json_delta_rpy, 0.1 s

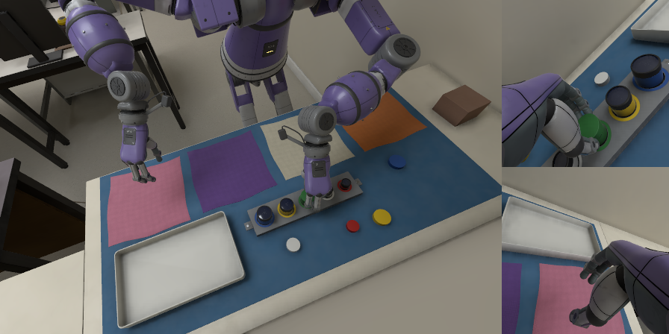R 328 -485 139, 0 1 -100, 84 -54 0, 50, tips 15 14 125, 24 79 126, 6 79 126, -10 40 66. L 547 -110 54, 1 -2 -100, -95 31 -2, 32, tips 14 -21 124, 24 -68 125, 6 -68 125, -10 -43 56. Base. Camera 773 -317 674, -52 13 -84, 37 93 -9

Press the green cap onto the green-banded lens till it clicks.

{"left": {"position": {"x": 0.2, "y": -0.1, "z": -2.0}, "grip": 0.18}}
